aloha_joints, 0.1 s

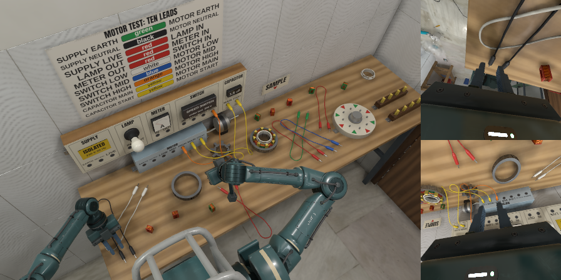R joints 118 72 -95 132 81 -83 60, 428 -268 243, 57 0 -82, -1 100 -1, 26. L joints 87 33 -101 80 118 -97 -124, 416 161 43, -56 -10 -82, 17 -99 0, 26. Torso joints 365. Base. Camera -73 21 1288, 49 -27 -83, -48 -87 -1
[1.513, 0.582, -1.755, 1.402, 2.061, -1.692, -2.172, 0.24, 2.062, 1.249, -1.654, 2.300, 1.410, -1.454, 1.051, 0.24, 0.365, 0.000, 0.000, 0.000]

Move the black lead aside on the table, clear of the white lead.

[1.507, 0.587, -1.755, 1.405, 2.059, -1.684, -2.167, 0.24, 2.062, 1.249, -1.654, 2.300, 1.410, -1.454, 1.051, 0.24, 0.365, 0.000, 0.000, 0.000]
